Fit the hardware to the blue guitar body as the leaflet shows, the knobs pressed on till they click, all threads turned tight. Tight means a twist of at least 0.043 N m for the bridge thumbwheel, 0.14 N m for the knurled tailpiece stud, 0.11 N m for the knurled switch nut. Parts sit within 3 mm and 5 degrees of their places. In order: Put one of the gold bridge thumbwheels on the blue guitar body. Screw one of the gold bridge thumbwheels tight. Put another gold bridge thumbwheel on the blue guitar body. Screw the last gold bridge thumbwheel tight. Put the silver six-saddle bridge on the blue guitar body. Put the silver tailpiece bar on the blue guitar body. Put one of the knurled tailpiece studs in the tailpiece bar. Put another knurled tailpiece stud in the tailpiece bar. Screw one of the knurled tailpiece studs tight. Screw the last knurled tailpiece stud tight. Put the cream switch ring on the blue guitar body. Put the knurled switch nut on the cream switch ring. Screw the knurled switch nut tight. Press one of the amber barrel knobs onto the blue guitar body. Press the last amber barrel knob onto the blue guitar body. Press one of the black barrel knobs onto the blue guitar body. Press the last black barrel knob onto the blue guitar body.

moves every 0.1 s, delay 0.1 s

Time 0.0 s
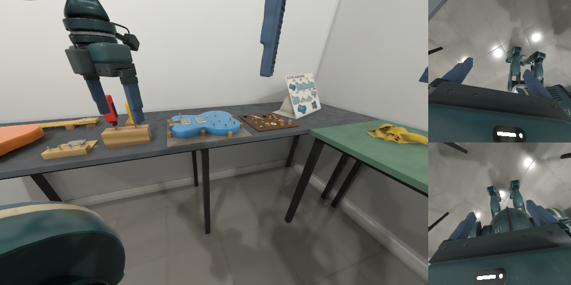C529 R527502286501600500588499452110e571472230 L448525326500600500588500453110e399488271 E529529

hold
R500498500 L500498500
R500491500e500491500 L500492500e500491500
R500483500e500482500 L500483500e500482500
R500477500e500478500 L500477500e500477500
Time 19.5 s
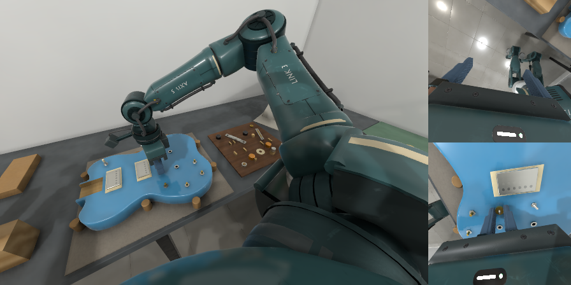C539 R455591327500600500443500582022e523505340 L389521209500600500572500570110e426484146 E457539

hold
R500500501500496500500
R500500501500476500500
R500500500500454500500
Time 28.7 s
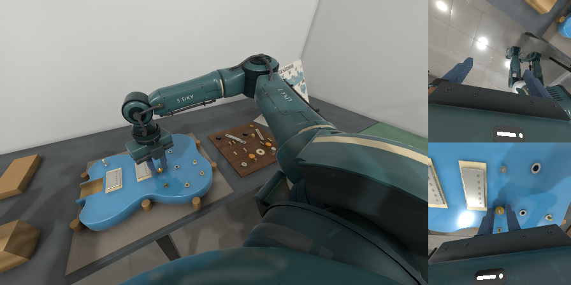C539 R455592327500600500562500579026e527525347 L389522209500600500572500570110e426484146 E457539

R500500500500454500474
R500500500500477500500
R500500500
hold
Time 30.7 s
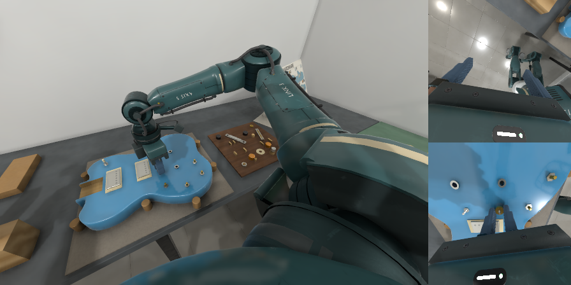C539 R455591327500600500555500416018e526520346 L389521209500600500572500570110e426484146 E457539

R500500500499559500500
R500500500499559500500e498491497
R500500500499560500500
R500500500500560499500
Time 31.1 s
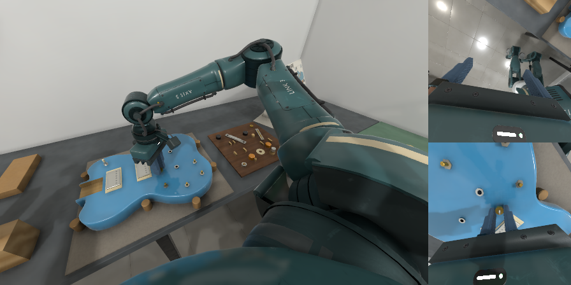C539 R455591327500600500470500404018e526517345 L389521209500600500572500570110e426484146 E457539

R500500500499559499500
R499500500499560500500e497490496
R500500500500560500500
R500500500500559500500
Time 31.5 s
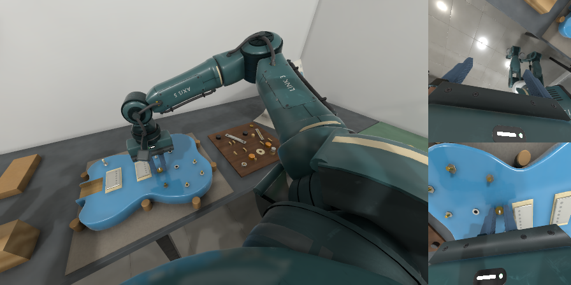C539 R455592327500600500407500462018e525513344 L389521209500600500572500570110e426484146 E457539

R500500500500559500500
R500500500500560500500
R500500500499560500500e496488494
R500500499499559500500
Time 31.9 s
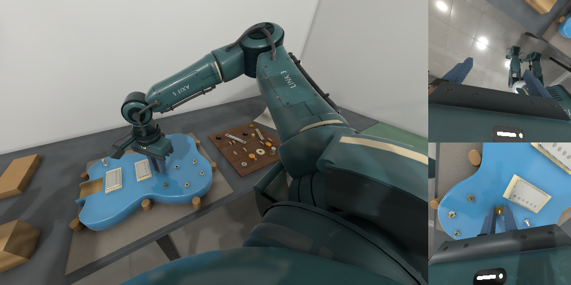C539 R455592327500600500412500547018e524510342 L389521209500600500572500570110e426484146 E457539

R500500499500547500500
R500500499500523499500
hold
hold
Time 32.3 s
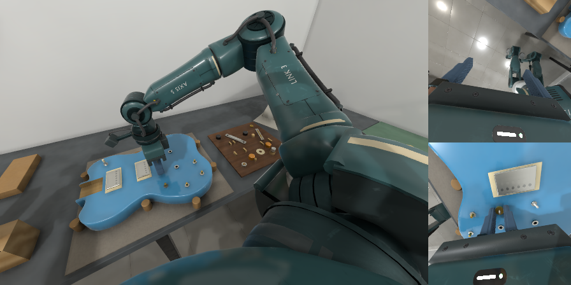C539 R455591327500600501448500586018e523506340 L389521209500600500572500570110e426484146 E457539

R500500499499500500510
R500500499499500500508
hold
R500500501500499500500
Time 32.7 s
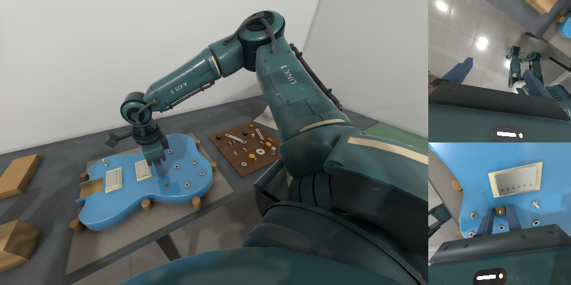C539 R455592327500600500449500586026e523506340 L389521209500600500572500570110e426484146 E457539

R500500501500495500500
R500500500500475500500
R500500500501454500500
R500500500501443501500
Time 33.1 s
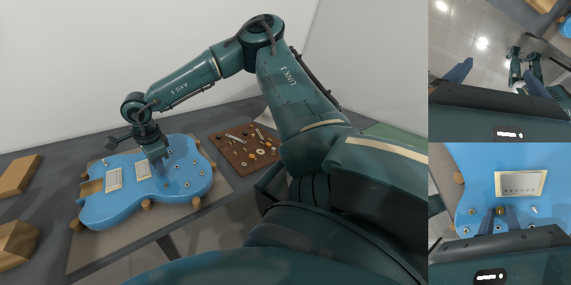C539 R455591327500600500429500570026e523507341 L389521209500600500572500570110e427484146 E457539

R500500500500441500500
R500500500500441500500
R500500501500440500500e502507503
R500500500500440500500
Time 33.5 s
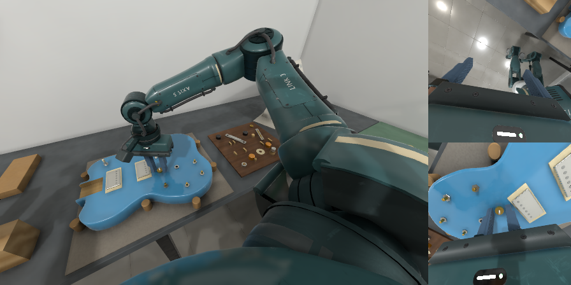C539 R455591327500600500400500491026e525512343 L389521209500600500572500570110e427484146 E457539

R500500500501440501500
R500501500500441501500
R500500500500441500500e501506502
R500500500501440500500
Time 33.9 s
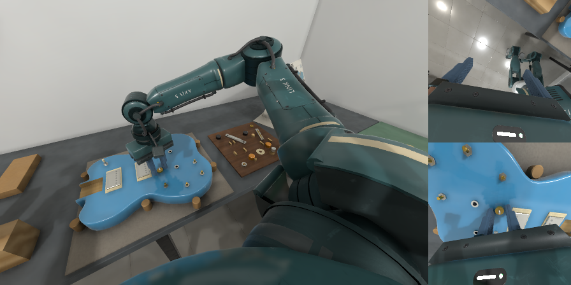C539 R455592327500600500443500418026e526515345 L389521209500600500572500570110e426484146 E457539

R500499500501440500500
R500500500500440500500
R500501500500441500500e501505502
R500501500500441500500
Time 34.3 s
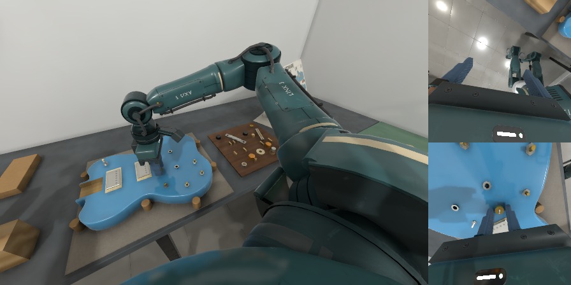C539 R455591327500600500528500404026e526518345 L389521209500600500572500570110e426484146 E457539

R500500500500441500500
R500500500500440500500
R500500500500440501500e501504501
R500500500500441500500
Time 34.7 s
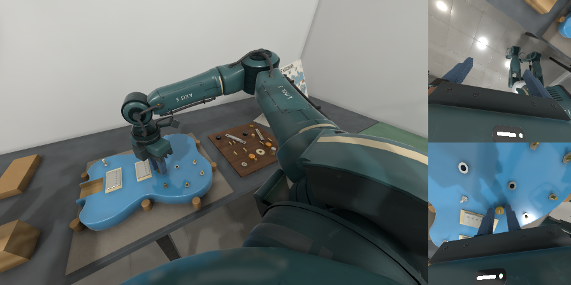C539 R455592327500600500592500460026e526521346 L389522209500600500572500570110e426484146 E457539

R500499500500441500500
R500500500500440500500
R500501500501440500500e502503501
R500500500501440501500
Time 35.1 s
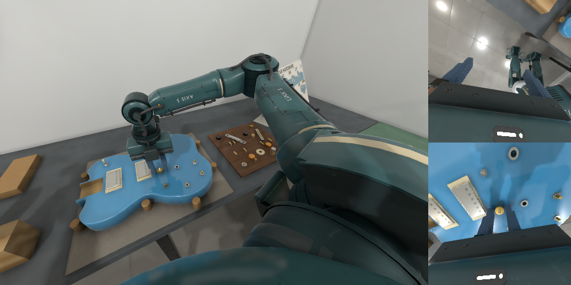C539 R455592327500600500589500545026e527524347 L389522209500600500572500570110e426484146 E457539

R500500500500441500500
R500500500500441500500e501504501
R500500500500444500474
R500500500500464500500
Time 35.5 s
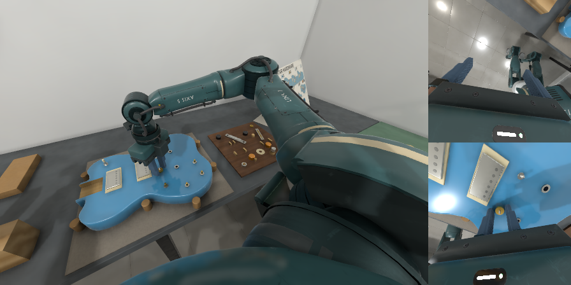C539 R455592327500600500523500597026e527525347 L389521209500600500572500570110e427484146 E457539

hold
R500500500
R500500500500504500500
R500500500500524500500
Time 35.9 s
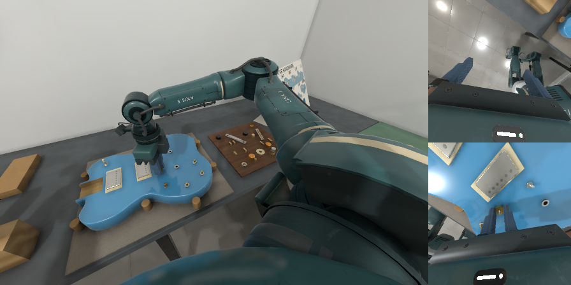C539 R455592327500600500502500600018e527526347 L389521209500600500572500570110e426484146 E457539

R500500500500547500500e500494499
R500500500500558500500
R500500500500559500500
R500500500499559500500e500495499
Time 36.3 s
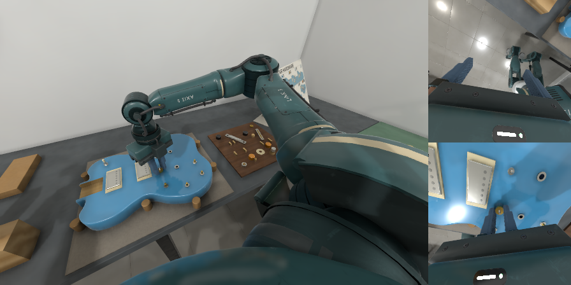C539 R455592327500600500564500577018e527524347 L389521209500600500572500570110e426484146 E457539

R500500500499560500500
R500500500500560500500
R500500500500560500500e498494498
R500500500499560500500
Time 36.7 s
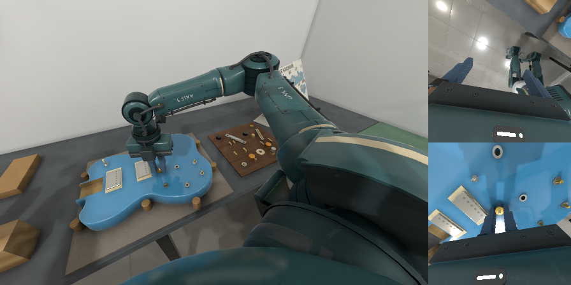C539 R455592327500600500600500500018e527523347 L389521209500600500572500570110e426484146 E457539

R500500500499559500500
R500500500500559500500
R500500500500560500500e499492498
R500500500500560500500
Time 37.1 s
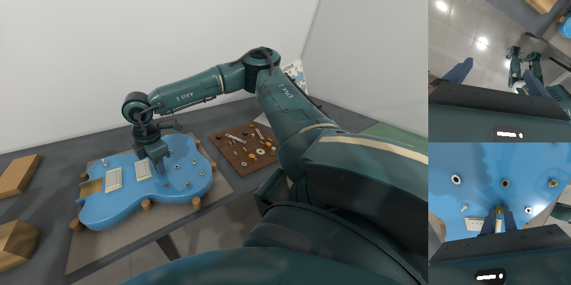C539 R455591327500600500563500423018e526520346 L389521209500600500572500570110e426484146 E457539

R500500500499559500500
R500500500499560500500e499494498
R500500500499560499500
R500500500500559499500
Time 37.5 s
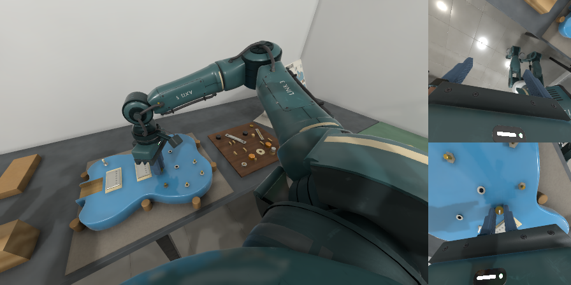C539 R455592327500600500480500402018e526518345 L389521209500600500572500570110e426484146 E457539

R500500500500559500500e498491497
R500500500500560500500
R500500500499560500500
R500500500499560500500e498491496
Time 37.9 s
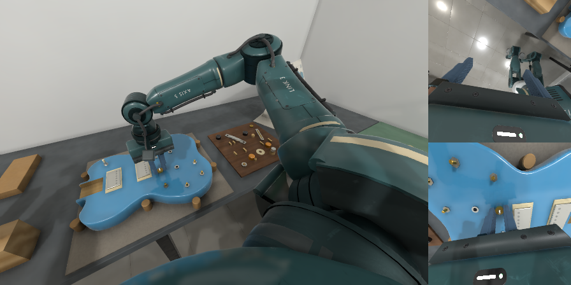C539 R455592327500600500412500453018e525514344 L389522209500600500572500570110e426484146 E457539

R500500500500559500500
R500500499500559500500
R500500499499560500500
R500500499499560500500e496489495
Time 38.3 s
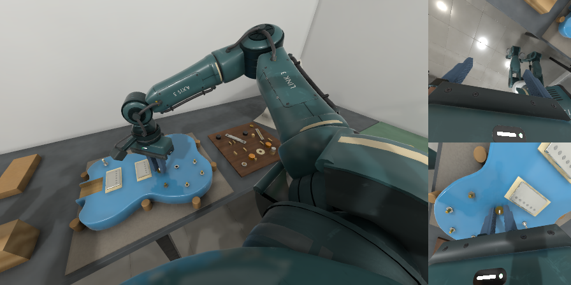C539 R455592327500600500407500538018e524510342 L389521209500600500572500570110e427484146 E457539

R500500499499555500500
R500500499500535500500
hold
hold
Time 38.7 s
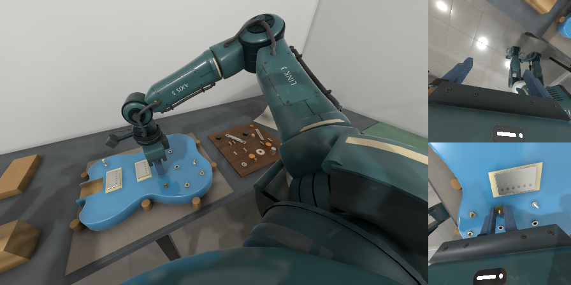C539 R455592327500600501448499586018e523507341 L389522209500600500572500570110e426484146 E457539

R499500499499500500500
hold
hold
R500500499500499500510
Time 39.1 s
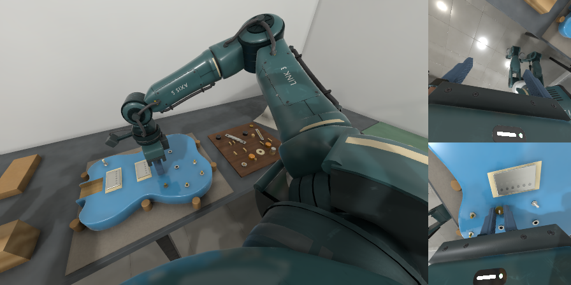C539 R455592327500600500449500586018e523507341 L389522209500600500572500570110e426484146 E457539

R500500499500499500508
hold
hold
R500500501500496500500
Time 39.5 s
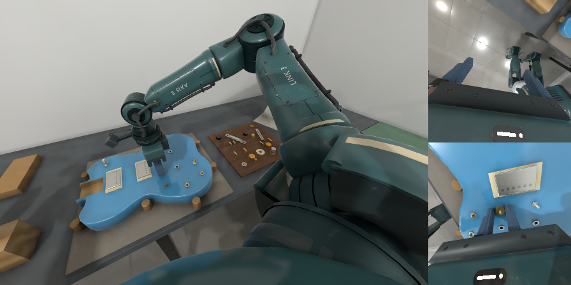C539 R455592327500600500449500586026e523507341 L389522209500600500572500570110e426484146 E457539

R500500501500477500500
R500500500500457500500
R500500500500447500500
R500500500500445500500
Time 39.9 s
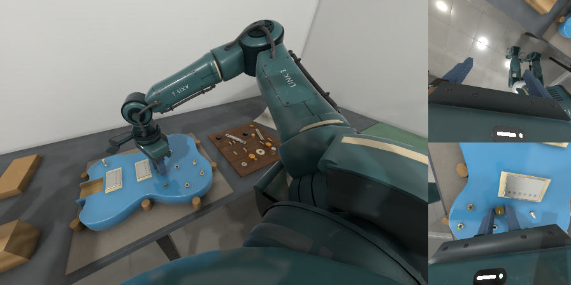C539 R455592327500600500418500557026e524509342 L389522209500600500572500570110e426484146 E457539

R500500501501445500500e502507503
R500500500501445501500
R500500500500444500500
R500501500500445500500e501506502
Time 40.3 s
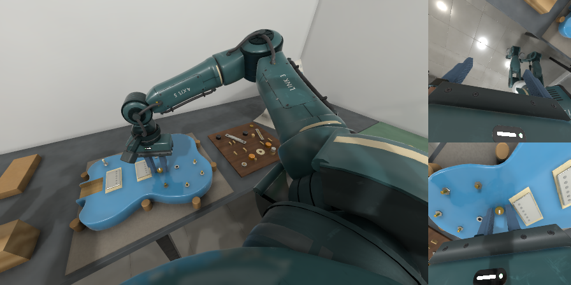C539 R455592327500600500402500479026e525512343 L389521209500600500572500570110e426484146 E457539

R500500500500445500500
R500499500500445500500
R500500500500445500500
R500501500500445501500
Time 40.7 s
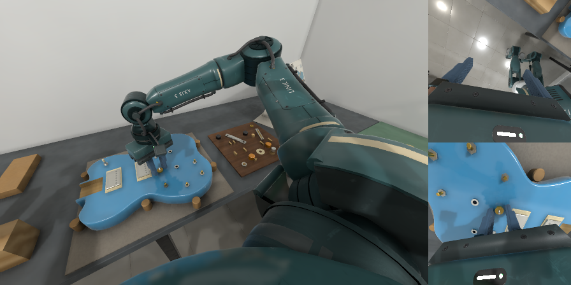C539 R455591327500600500448500414026e525515345 L389521209500600500572500570110e426484146 E457539

R500500500500444501500e503504502
R500500500501444500500
R500500500501445500500
R500500500500445500500
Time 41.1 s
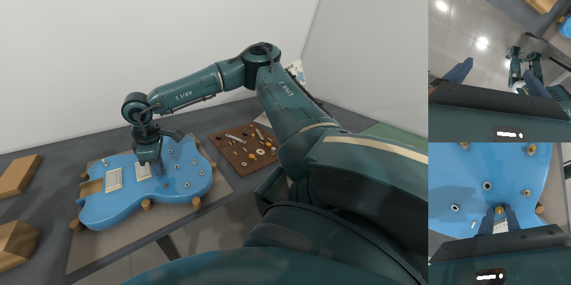C539 R455592327500600500527500404026e526518345 L389521209500600500572500570110e426484146 E457539

R500500500500445500500e500505501
R500500500500445500500
R500500500500444500500
R500500501500448500474e500504501
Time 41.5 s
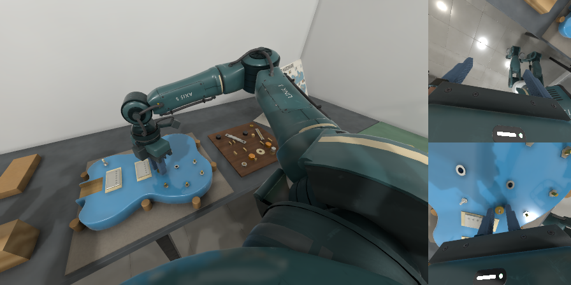C539 R455591327500600500589500454026e526521346 L389521209500600500572500570110e427484146 E457539

R500500500500467501500
hold
hold
R500500500500504500500
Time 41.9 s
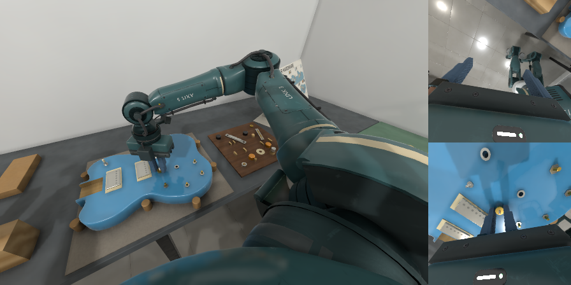C539 R455592327500600500600500492018e527522347 L389521209500600500572500570110e427484146 E457539

R500500500500524500500
R500500500500545500500
R500500500499555500500e498493498
R500500499499557500500
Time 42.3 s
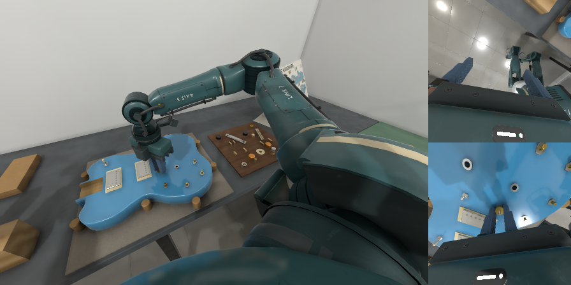C539 R455592327500600500586500450018e527522346 L389521209500600500572500570110e426484146 E457539

R500500500500558499500
R500500500500558499500
R499500500500558500500e499493498
R499500500499558500500
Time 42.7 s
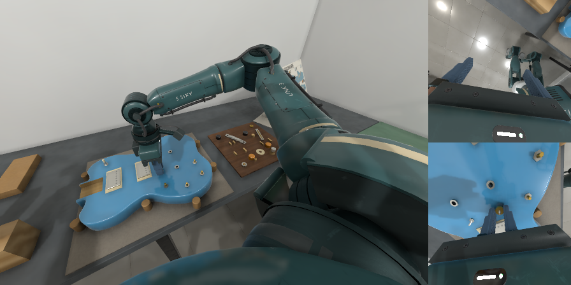C539 R455592327500600500519500402018e526519346 L389522209500600500572500570110e426484146 E457539

R499500500499558500500
R499500500500557500500e499491497
R499500500500558500500
R499500500500558500500
